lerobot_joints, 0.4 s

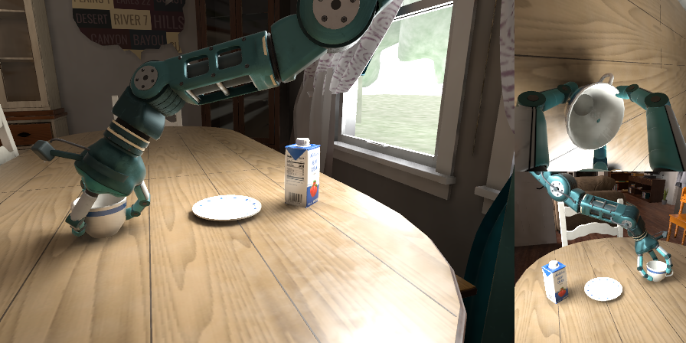R joints 29 40 37 28 -49 64, 630 -310 39, 34 -55 -77, -54 -78 32, 67, tips 0 -47 152, 29 17 152, -39 22 152. Torso joints 674. Camera 532 282 241, -29 -92 -25, -95 31 -1
{"j1.pos": 28.8, "j2.pos": 40.4, "j3.pos": 37.0, "j4.pos": 28.4, "j5.pos": -49.4, "j6.pos": 64.0, "grip.pos": 46, "thumb_x.pos": 0.0, "thumb_y.pos": -47.0, "thumb_z.pos": 152.2, "index_x.pos": 29.4, "index_y.pos": 17.0, "index_z.pos": 151.7, "middle_x.pos": -38.8, "middle_y.pos": 22.4, "middle_z.pos": 151.8, "t1.pos": 674.4}

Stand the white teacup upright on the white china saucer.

{"j1.pos": 28.7, "j2.pos": 40.4, "j3.pos": 36.9, "j4.pos": 28.4, "j5.pos": -49.3, "j6.pos": 64.0, "grip.pos": 34, "thumb_x.pos": 0.0, "thumb_y.pos": -38.1, "thumb_z.pos": 151.2, "index_x.pos": 20.1, "index_y.pos": 11.9, "index_z.pos": 149.2, "middle_x.pos": -28.0, "middle_y.pos": 16.1, "middle_z.pos": 150.2, "t1.pos": 674.4}
